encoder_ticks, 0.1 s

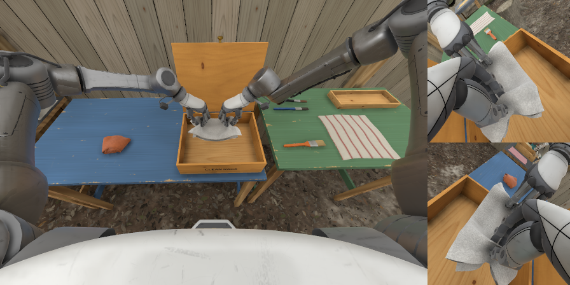R joints 103 47 -134 99 6 22 74, 586 -75 186, 0 1 -100, 0 100 1, 6, tips 17 43 133, 25 64 135, 6 66 134, -11 61 131. L joints 80 52 -96 89 -51 39 118, 586 71 187, 0 0 -100, 0 100 0, 8, tips 17 -43 133, 25 -67 135, 6 -68 135, -11 -63 131. Torso joints 797. Base. Head 0 55. Camera 129 0 685, 57 0 -82, 0 -100 0
3215,2587,523,3175,2114,2302,2888,6,17,43,133,25,64,135,6,66,134,-11,61,131,2957,2645,955,3059,1468,2496,3390,8,17,-43,133,25,-67,135,6,-68,135,-11,-63,131,797,0,0,2048,2048,2674

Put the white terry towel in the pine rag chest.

3196,2582,521,3128,2117,2339,2872,0,18,59,127,23,53,131,6,61,132,-11,61,131,2952,2612,957,3016,1475,2499,3384,0,18,-59,127,23,-55,131,6,-62,133,-11,-63,131,797,0,0,2048,2048,2674
